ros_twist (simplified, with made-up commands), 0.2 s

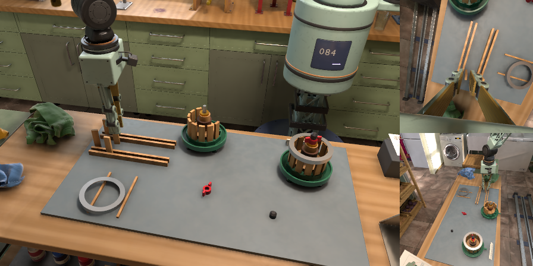R 626 -664 89, 0 0 -100, 99 11 0, 22. Camera 1368 -293 687, -77 -12 -62, -17 99 1

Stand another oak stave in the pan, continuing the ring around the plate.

twist: {linear: {x: 0.000, y: 0.000, z: 0.000}, angular: {x: 0.00, y: 0.00, z: 0.00}}
gripper: {position: 0.000}
